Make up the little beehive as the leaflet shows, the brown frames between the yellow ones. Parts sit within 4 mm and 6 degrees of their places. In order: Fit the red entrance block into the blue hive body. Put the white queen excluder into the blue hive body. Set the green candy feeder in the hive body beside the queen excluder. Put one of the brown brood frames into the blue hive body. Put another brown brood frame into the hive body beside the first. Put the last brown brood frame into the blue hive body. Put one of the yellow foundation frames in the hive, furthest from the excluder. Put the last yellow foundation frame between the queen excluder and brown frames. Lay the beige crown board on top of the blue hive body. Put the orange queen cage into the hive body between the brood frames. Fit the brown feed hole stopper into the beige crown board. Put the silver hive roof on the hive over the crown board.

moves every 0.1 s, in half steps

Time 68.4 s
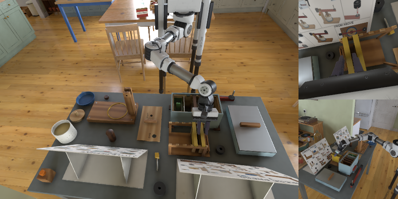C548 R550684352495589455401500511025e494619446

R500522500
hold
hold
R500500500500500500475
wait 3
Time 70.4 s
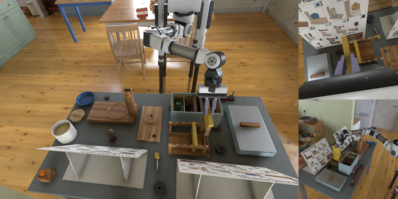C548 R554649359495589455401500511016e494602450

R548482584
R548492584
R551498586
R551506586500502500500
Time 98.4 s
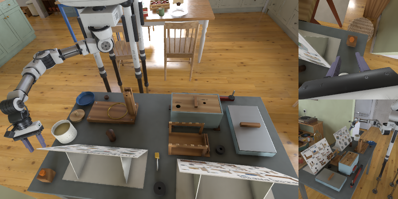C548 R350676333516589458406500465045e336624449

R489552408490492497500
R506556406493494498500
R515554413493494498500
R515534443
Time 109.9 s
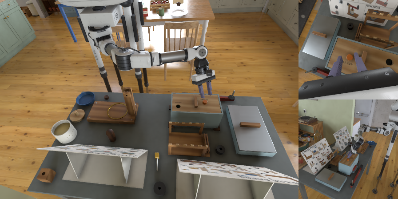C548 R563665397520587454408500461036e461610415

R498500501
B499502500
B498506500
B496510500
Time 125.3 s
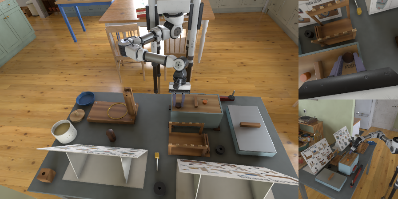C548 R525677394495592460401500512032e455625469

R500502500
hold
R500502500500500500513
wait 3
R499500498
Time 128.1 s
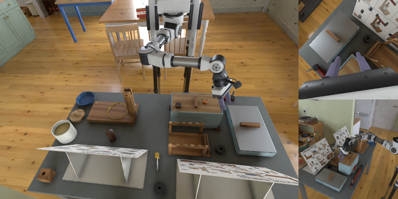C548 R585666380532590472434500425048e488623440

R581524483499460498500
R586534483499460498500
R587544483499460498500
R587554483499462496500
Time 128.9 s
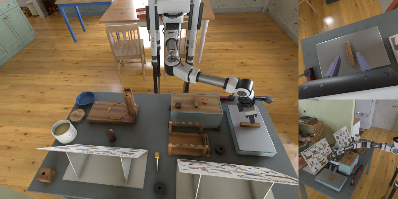C548 R620686372544589493485500401048e523636432

R516514496
R499498498
hold
hold
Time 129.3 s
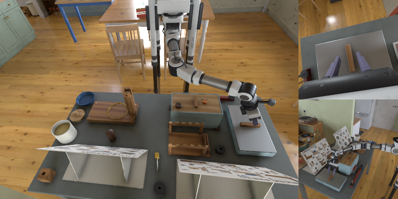C548 R622688372545589495489500401048e526637432

hold
R497528499
R497554497500502500500
R497562497
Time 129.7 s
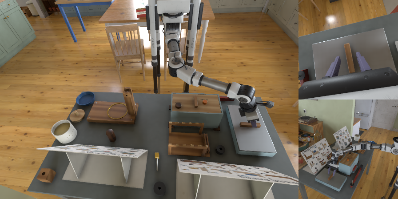C548 R622694372545589495489500401048e526640432

R499546498
R500526500
hold
hold
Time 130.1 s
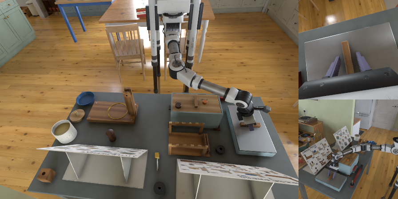C548 R622700371545589495488500401048e527643433

R498500501499502503460
R498500501499500503460
R500498500500500500460
hold
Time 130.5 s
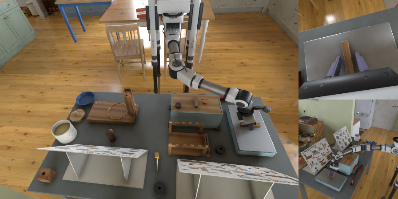C548 R622700372544589495488500401036e527642433

R500500500500500500464
R500500500500500500500
hold
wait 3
R500466500
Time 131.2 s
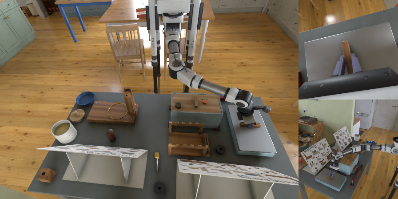C548 R622700371545589495488500401020e527642433

R499430503
R491396505499506498500
R481386513500512500500e468450495
R478382515500514500500
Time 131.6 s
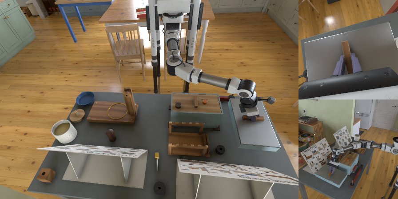C548 R620682373544589493483500401020e522634432

R477384517500514500500
R466390523499516498500
R456398531499516498500
R448422532500522500500
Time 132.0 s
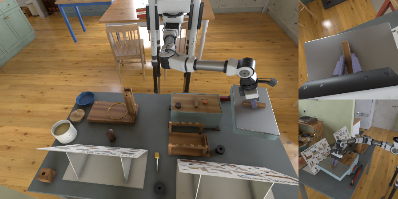C548 R613660377543589487472500404020e512623432

R450448531500530500500
R454468530500536500500
R455478527502538499500
R453484528502538499500
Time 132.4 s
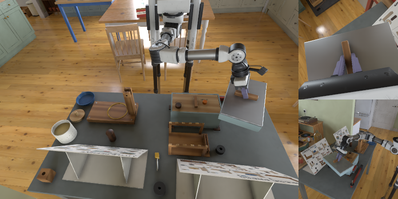C548 R603652384538589477449500414020e501616436

R450488531500538500500
R445494535500538500500e450490521
R439496537500538500500e449492523
R437498538500538500500e450482527
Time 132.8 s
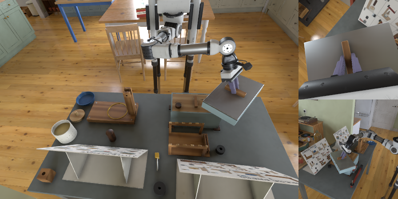C548 R591651391530589467427500432020e490613440

R438498540500538500500e453478528
R438498540500538500500
R440498539500538500500
R443498536500538500500
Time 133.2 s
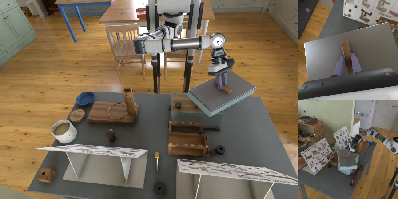C548 R579651399520589459410500456020e481609446

R449498534502538499500
R452500531502540499500
R454502530500538500500
R445504535501536502500
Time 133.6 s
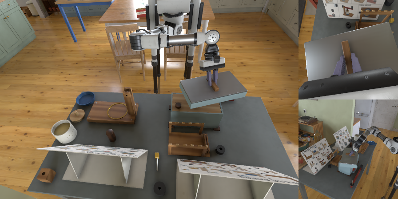C548 R568651406508589456401500483020e476605451

R435506543501534502500
R428516548500534500500
R432524547500534500500
R457520529500522500500
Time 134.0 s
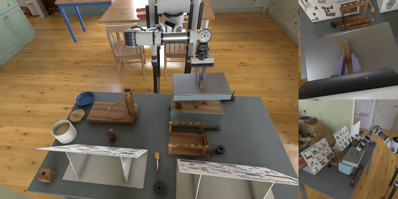C548 R554654415496589455400500509020e468604458

R485506510
hold
R500498500
R499498496
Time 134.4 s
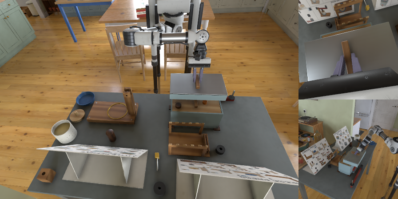C548 R552655417495589456401500512020e467604459

R496500472
R494502443
R493504428
R491504429
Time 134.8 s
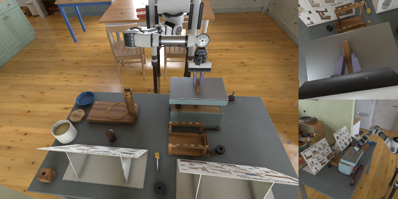C548 R551657407495590456401500512020e468606457

R493514447
R495526470
R500532487
R501530497
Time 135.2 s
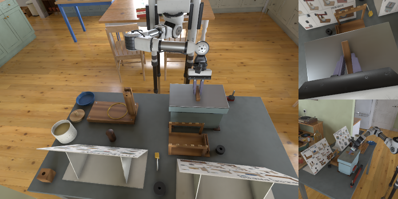C548 R550662399495589456401500512020e468609456

R501526502
R501526502
R500526500
R501524502
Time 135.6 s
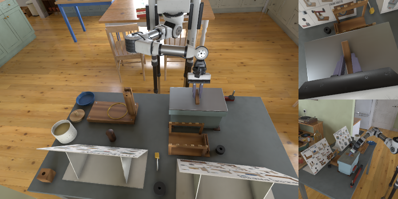C548 R550668399495589456401500512020e468612455

R501512502
hold
hold
R500502500500502500516
hold
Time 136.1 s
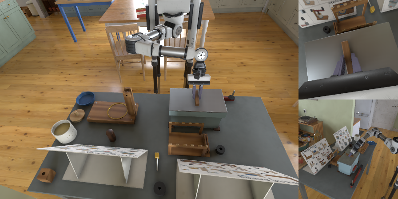C548 R550669399494589455401500512020e468612455

R499500498
hold
hold
hold
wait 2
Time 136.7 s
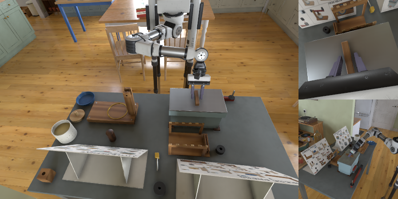C548 R550669399494589455401500513036e469612455

R500454500
R498412507500500500512
R493406533
R489430562500500500523
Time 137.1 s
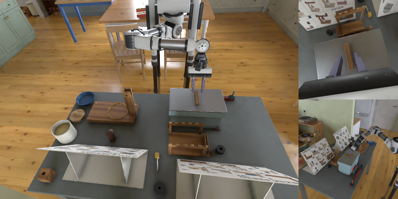C548 R550656401494589455401500513041e468606457

R485444576
R484446578501500502515e476478532
R484446578e478480532
R487450573e480478531
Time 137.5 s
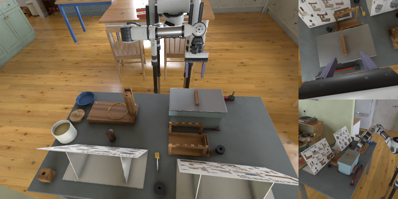C548 R547644417494589455401500512070e463600464

R490470548e487482522
R496490518
hold
hold
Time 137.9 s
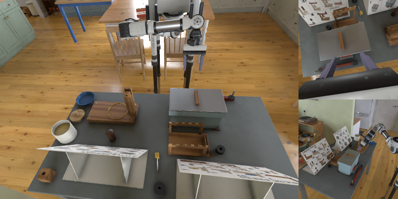C548 R545640423494589455401499513070e461598467

hold
hold
hold
hold
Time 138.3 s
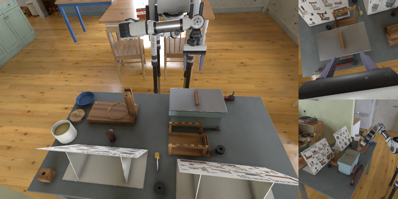C548 R546640423494589455401499513070e461598467

hold
hold
hold
hold
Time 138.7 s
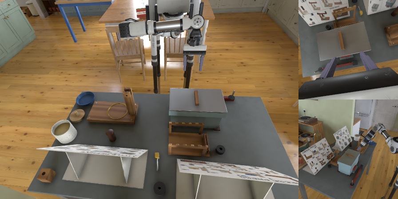C548 R546640423494589455401499513070e461598467

done
